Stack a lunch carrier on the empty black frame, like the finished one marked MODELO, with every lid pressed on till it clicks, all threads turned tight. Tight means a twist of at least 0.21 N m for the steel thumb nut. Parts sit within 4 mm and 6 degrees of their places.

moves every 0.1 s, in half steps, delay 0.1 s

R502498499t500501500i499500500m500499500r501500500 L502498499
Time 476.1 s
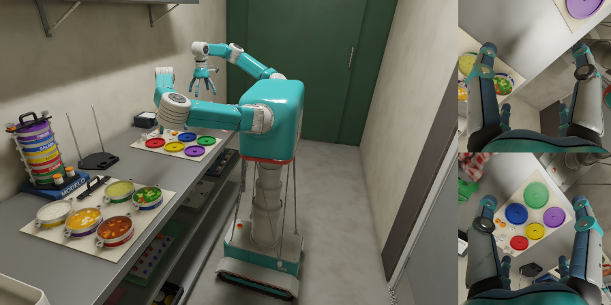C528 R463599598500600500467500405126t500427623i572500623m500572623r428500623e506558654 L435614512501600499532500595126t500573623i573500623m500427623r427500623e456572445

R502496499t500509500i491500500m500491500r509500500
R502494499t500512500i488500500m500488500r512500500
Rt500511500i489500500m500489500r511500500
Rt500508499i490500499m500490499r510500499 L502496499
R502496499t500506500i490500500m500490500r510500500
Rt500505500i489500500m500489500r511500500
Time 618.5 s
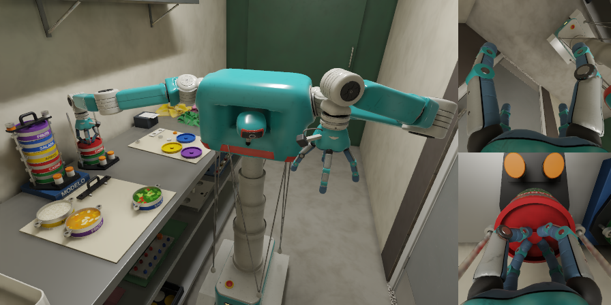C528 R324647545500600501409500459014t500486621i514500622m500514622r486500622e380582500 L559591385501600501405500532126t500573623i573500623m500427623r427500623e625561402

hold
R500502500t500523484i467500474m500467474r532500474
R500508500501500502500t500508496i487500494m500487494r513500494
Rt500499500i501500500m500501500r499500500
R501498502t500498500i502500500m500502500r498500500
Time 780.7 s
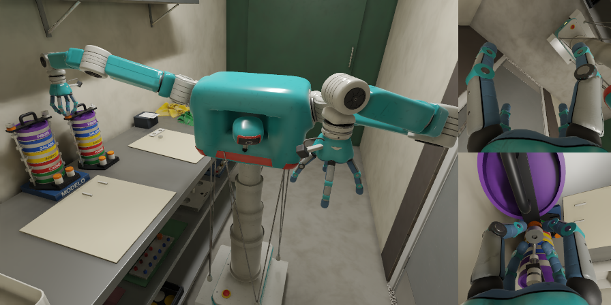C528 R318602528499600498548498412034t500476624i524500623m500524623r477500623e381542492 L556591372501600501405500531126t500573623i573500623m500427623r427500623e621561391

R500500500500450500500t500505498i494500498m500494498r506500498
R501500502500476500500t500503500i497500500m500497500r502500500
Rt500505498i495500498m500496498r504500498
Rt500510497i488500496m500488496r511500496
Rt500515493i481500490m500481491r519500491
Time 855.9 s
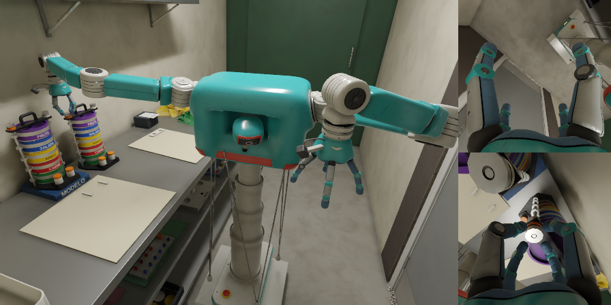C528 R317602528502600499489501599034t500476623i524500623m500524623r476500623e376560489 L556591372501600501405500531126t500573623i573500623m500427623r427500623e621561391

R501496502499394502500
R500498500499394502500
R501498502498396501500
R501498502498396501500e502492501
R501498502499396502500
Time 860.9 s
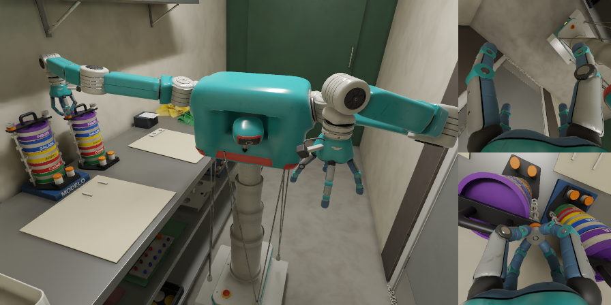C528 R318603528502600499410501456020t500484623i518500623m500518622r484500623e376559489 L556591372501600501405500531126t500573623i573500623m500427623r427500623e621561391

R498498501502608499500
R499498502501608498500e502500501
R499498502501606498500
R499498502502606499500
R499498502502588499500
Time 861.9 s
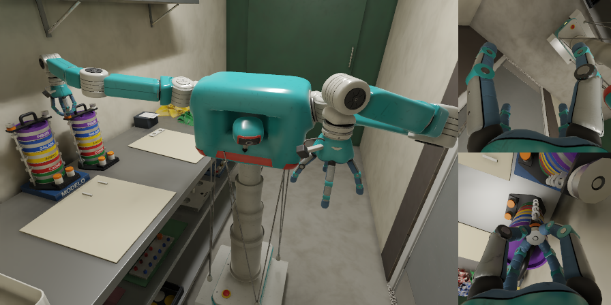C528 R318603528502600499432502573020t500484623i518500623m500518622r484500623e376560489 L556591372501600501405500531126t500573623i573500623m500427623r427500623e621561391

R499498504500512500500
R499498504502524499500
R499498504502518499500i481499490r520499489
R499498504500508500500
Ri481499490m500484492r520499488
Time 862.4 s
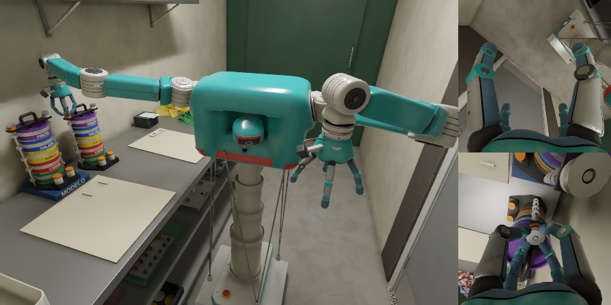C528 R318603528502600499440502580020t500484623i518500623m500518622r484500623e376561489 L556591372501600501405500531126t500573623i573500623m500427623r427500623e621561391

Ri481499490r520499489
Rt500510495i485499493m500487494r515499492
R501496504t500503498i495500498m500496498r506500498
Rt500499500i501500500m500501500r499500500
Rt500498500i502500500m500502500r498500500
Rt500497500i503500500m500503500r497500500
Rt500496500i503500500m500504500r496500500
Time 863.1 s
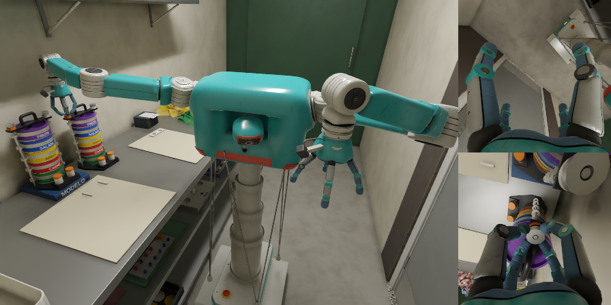C528 R318603528502600499441502581026t500481623i521500623m500520622r482500623e376560489 L556591372501600501405500531126t500573623i573500623m500427623r427500623e621561391

Rt500494500i505500500m500506501r493500500
Rm500503501
Rt500497500i502500500
hold
R500496500t500498500i501500500m500502500r497500500
R500492500
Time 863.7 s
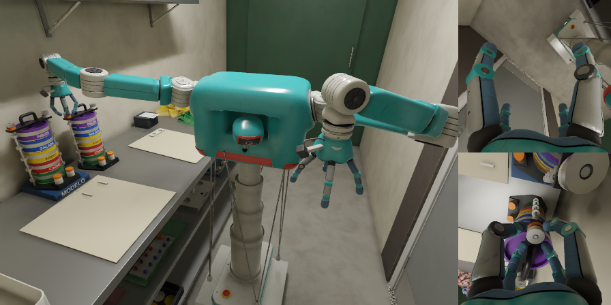C528 R318603528502600499441502581036t500475623i525500624m500524623r475500623e376560489 L556591372501600501405500531126t500573623i573500623m500427623r427500623e621561391

R501484502
R502468501
R504450501
R515446496e508470491
R529450492e516462470
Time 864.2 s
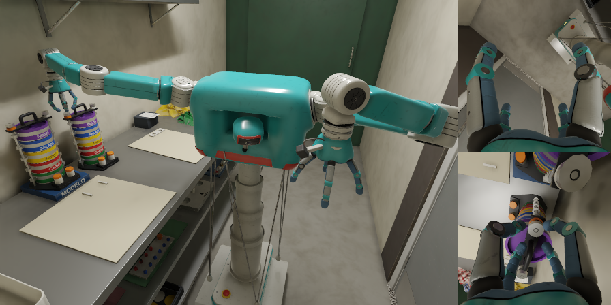C528 R318595528502600499441502581039t500473623i526500624m500526623r473500623e377556489 L556591372501600501405500531126t500573623i573500623m500427623r427500623e621561391

R551458483e525454443
R569466478e535456426
R576472476e539462424
R573474477e540466435
R558480484e532472453
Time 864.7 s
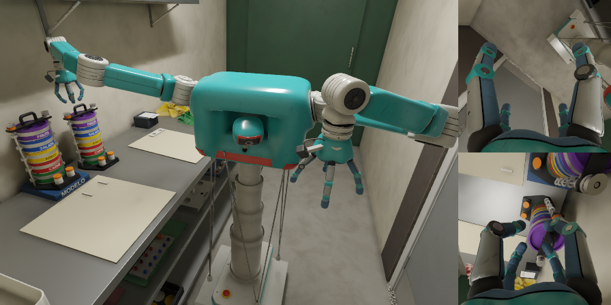C528 R334586522501600499441502581039t500473623i526500624m500526623r473500623e386544472 L556591372501600501405500531126t500573623i573500623m500427623r427500623e621561391

R538486489
R518492497
hold
hold
hold
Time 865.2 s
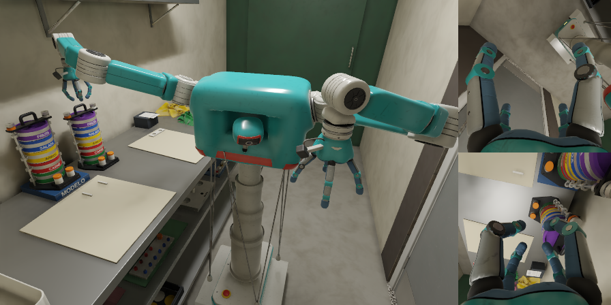C528 R341583520502600499441502581039t500473623i526500624m500526623r473500623e389542468 L556591372501600501405500531126t500573623i573500623m500427623r427500623e621561391

hold
hold
hold
hold
hold
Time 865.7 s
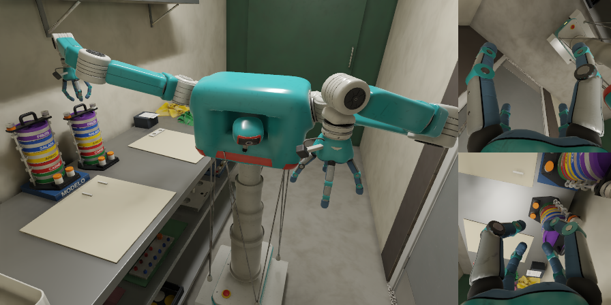C528 R341583520502600499441502581039t500473623i526500624m500526623r473500623e389542468 L556591372501600501405500531126t500573623i573500623m500427623r427500623e621561391

hold
hold
hold
hold
hold
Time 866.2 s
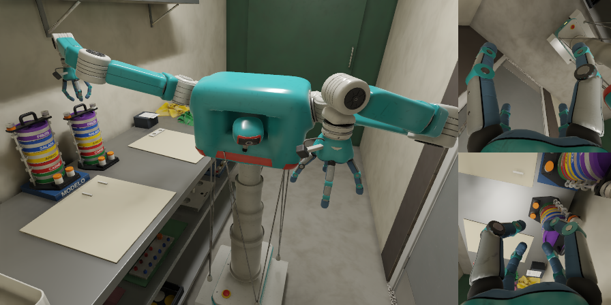C528 R341583520502600499441502581039t500473623i526500624m500526623r473500623e389542468 L556591372501600501405500531126t500573623i573500623m500427623r427500623e621561391

done
